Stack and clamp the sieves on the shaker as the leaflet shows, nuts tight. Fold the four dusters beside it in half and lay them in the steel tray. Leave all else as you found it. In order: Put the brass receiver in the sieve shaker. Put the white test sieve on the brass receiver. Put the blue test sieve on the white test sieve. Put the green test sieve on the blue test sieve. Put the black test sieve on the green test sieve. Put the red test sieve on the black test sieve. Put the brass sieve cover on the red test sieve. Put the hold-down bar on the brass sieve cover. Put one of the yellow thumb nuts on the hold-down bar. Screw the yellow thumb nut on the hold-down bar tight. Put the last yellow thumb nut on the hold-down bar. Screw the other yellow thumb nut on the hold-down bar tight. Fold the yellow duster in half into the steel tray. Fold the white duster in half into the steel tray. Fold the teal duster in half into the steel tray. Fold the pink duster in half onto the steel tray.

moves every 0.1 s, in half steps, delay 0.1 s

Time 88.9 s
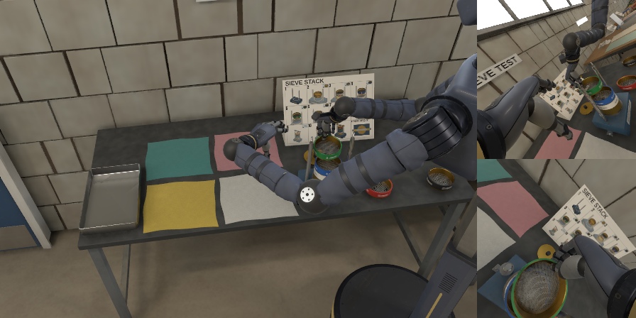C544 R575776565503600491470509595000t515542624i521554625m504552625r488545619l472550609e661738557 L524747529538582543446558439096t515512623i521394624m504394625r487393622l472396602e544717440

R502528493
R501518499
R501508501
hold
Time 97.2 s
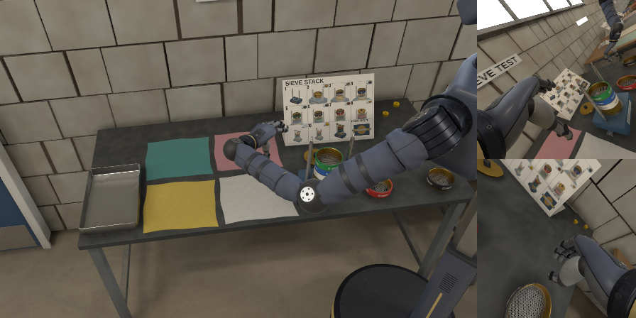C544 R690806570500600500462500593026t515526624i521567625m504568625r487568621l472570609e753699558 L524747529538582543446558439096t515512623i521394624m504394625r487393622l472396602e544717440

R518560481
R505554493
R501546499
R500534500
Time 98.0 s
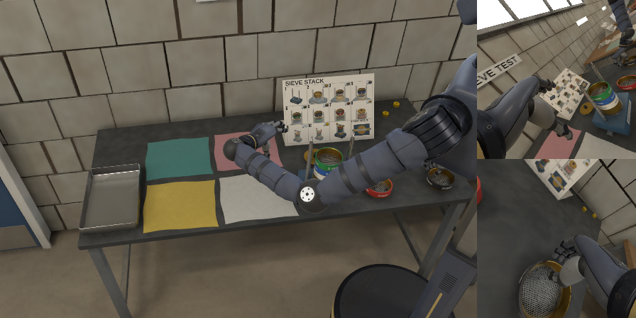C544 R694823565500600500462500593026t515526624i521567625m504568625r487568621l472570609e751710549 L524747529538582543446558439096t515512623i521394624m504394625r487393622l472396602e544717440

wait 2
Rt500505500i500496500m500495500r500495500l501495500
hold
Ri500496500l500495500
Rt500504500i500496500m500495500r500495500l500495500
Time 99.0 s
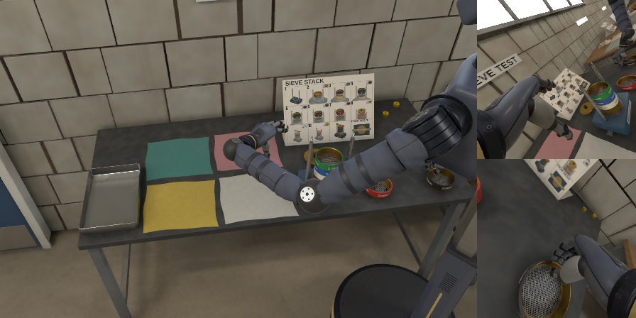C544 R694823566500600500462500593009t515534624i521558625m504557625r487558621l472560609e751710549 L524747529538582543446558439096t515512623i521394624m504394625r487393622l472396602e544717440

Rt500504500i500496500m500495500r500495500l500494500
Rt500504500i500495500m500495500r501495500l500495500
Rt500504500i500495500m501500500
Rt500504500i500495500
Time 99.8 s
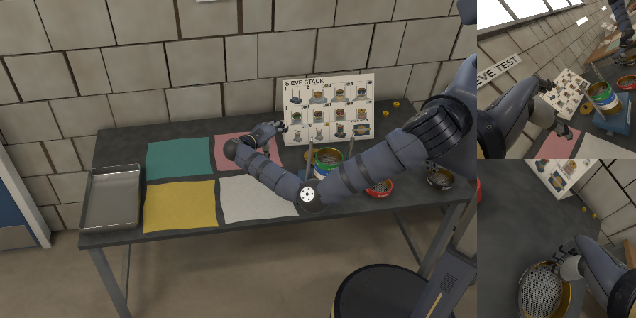C544 R694823566500600500462500593000t515541624i522553625m504553625r488549622l472550609e751710549 L524747529538582543446558439096t515512623i521394624m504394625r487393622l472396602e544717440

Rr500499500
Rt504532483i497482491r500498500
Rr500499500
Ri502480491
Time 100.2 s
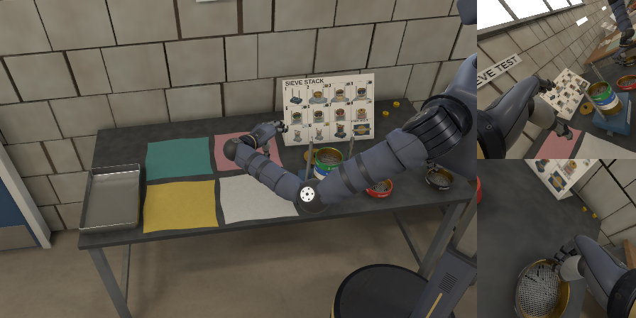C544 R694823565500600500462500593000t515541623i518554625m502552625r488547622l472549609e751710549 L524747529538582543446558439096t515512623i521394624m504394625r487393622l472396602e544717440

hold
R500494500
R500486500e503488516
R500474500
R500464500
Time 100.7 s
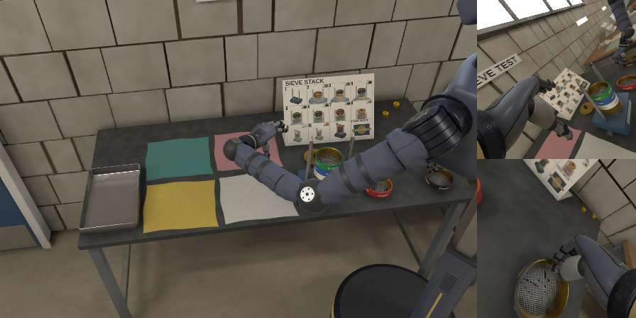C544 R694821566500600500462500593000t515541623i519554625m502552625r488548622l472549609e752708551 L524747529538582543446558439096t515512623i521394624m504394625r487393622l472396602e544717440

R500450500
R497438503t503530484i500479490
R488434514
R472436528
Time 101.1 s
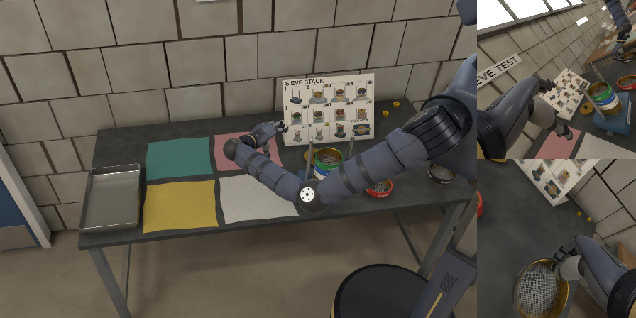C544 R693809566500600500462500593000t515541623i521554625m502552625r488548622l472549609e754699558 L524747529538582543446558439096t515512623i521394624m504394625r487393622l472396602e544717440

R458444543
R449458554
R444466558i497481490m502489494e478496538
R440468556e477502534
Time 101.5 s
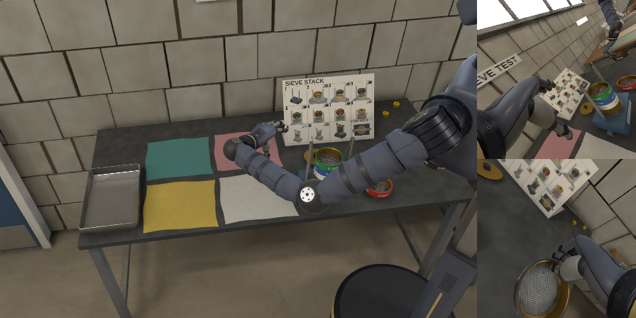C544 R684798576500600500462500593000t516541623i522553625m502553626r488548622l472549609e751695567 L524747529538582543446558439096t515512623i521394624m504394625r487393622l472396602e544717440

R438468550500498500500e477510526
R434468543e476518519
R430468539e475526514
R425468533500502500500e471538510
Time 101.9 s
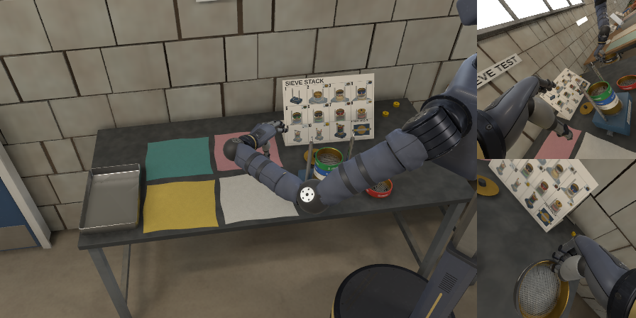C544 R669791587500600500462500592000t516541623i522553625m502552625r488548622l472549609e745699571 L524747529538582543446557439096t515512623i521394624m504394625r487393622l472396602e544717440

R425468527500504500500
R422468521
R421468520500502500500
R420468518t501531483m503488493
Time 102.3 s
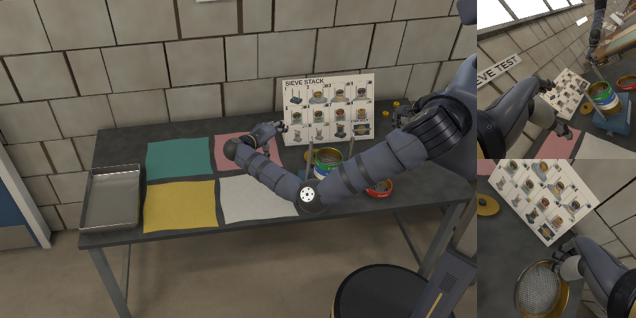C544 R652784593500600500463500593000t516541623i522553625m502552625r488548622l472549609e737710572 L524747529538582543446557439096t515512623i521394624m504394625r487393622l472396602e544717440

R421468517500502500500
R423470519500504500500
R421470517
R419472514e424540512
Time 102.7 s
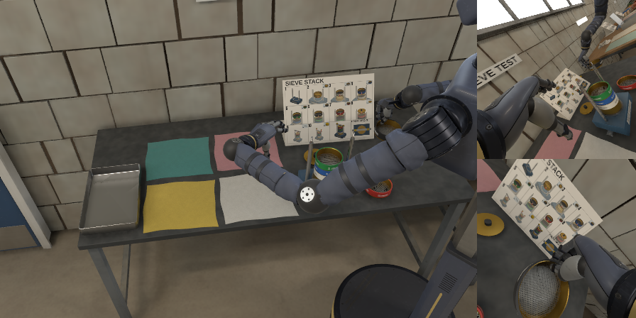C544 R635778597500600500465500594000t516541623i522553625m501552625r488548622l472549609e722722573 L524747529538582543446557439096t515512623i521394624m504394625r487393622l472396602e544717440

R417474510499502501500e419534511
R415478504e415532507
R415482498496502501500e412528504
R417484494494502500500t500531484i497480490m504487493
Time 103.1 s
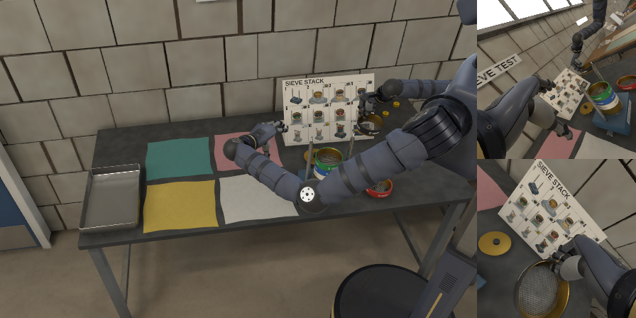C544 R616773598500600499466501594000t516541623i522553625m501552625r488548622l472549609e703729575 L524747529538582543446557439096t515512623i521394624m504394625r487393622l472396602e544717440

R416486490494502500500
R414490488494502500500
R416492487493502501500
R416492484493502501500
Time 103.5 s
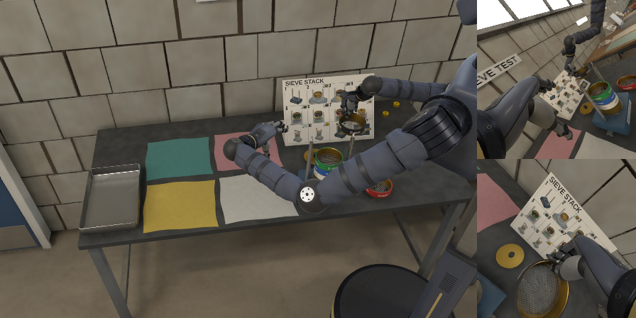C544 R597770596500600494468506595000t515541624i521553625m501552625r488548622l472549609e683733573 L524747529538582543446557439096t515512623i521394624m504394625r487393622l472396602e544717440

R416492484493502498500
R416492481492502500500
R428494465493502501500e429492486
R448496445
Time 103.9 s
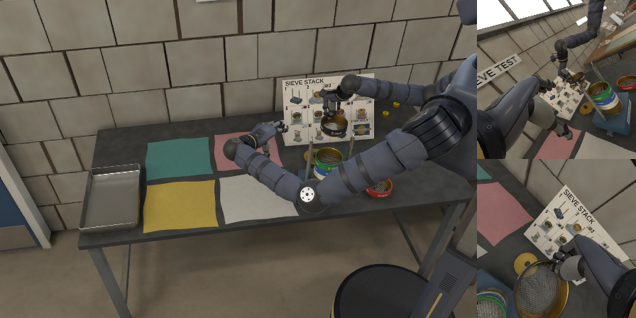C544 R581769593501599489470511595000t515541624i521553625m501552625r488548622l472549609e668732571 L524747529538582543446557439096t515512623i521394624m504394625r487393622l472396602e544717440

R471496429
R496498418
R509500417
R512502427t499531483m504487492
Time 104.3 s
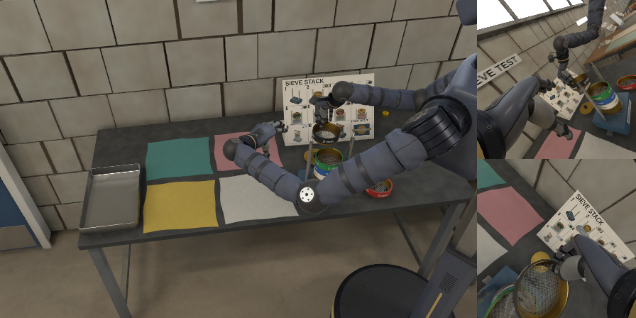C544 R574769575500599488470512595000t515541624i521553625m501552625r488548622l472549609e661735563 L524747529538582543446558439096t515512623i521394624m504394625r487393622l472396602e544717440

R509508444
R506516462
R504518478
R502518490
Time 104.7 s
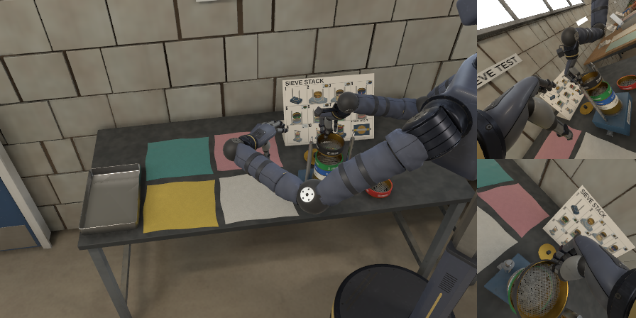C544 R575771564500599488470512595000t515541624i520553625m502552625r488548622l472549609e662737558 L524747529538582543446558439096t515512623i521394624m504394625r487393622l472396602e544717440

R502514496499500499500
hold
R501500501
hold
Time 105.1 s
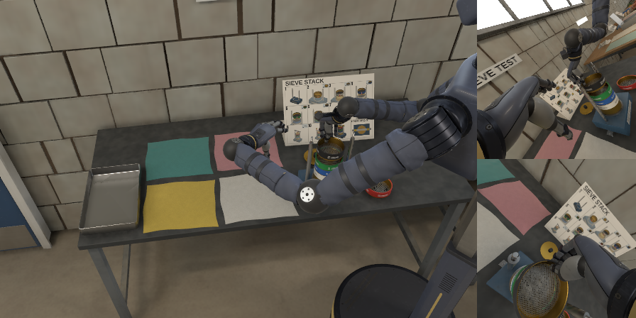C544 R576774563501599488470512595000t515541624i520553625m502552625r488548622l472549609e662738558 L524747529538582543446558439096t515512623i521394624m504394625r487393622l472396602e544717440

hold
R500504500e500496506
R500508500
R500510500
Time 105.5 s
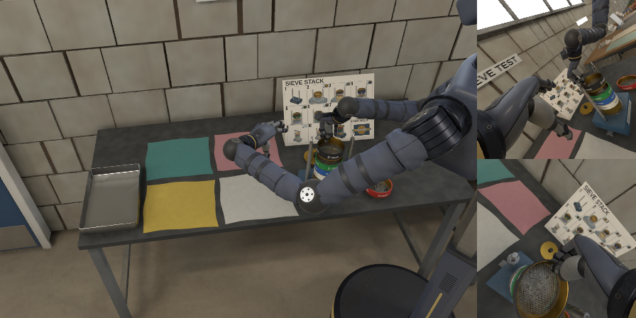C544 R576774563501599488470512595000t515541624i520553625m502552625r488548622l472549609e662738558 L524747529538582543446558439096t515512623i521394624m504394625r487393622l472396602e544717440

R500510500
R500510500
R500510500501500499500
R501510499
